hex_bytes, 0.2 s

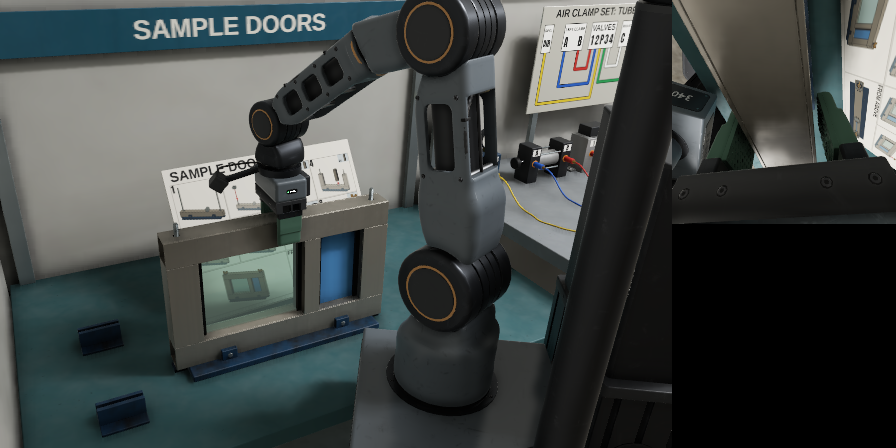R -80 464 925, 0 100 0, -46 0 89, 58. Base. Camera 1453, 1 44 90, 100 -3 0

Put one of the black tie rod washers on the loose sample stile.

7FF801747800800800624800800800
